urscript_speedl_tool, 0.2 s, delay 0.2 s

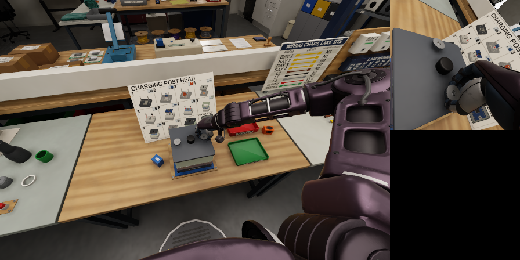R 38 496 355, 0 100 0, -83 1 56, 23, tips 11 22 104, 20 56 105, 5 58 105, -8 34 49, -18 34 44. Base. Head -13 52. Camera 648, 0 78 62, 100 0 0

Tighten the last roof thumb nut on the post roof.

speedl(in_tool([0.004, 0.003, -0.005, 0.00, -0.01, 2.07]), a=5)
rq_move(230)
set_thumb([0.000, 0.000, 0.000])
set_index([0.000, 0.000, 0.000])
set_middle([0.000, 0.000, 0.000])
set_ring([-0.005, 0.004, -0.004])
set_little([-0.001, 0.005, -0.004])
set_base([0.000, 0.000, 0.00])
set_head([0.00, 0.00])
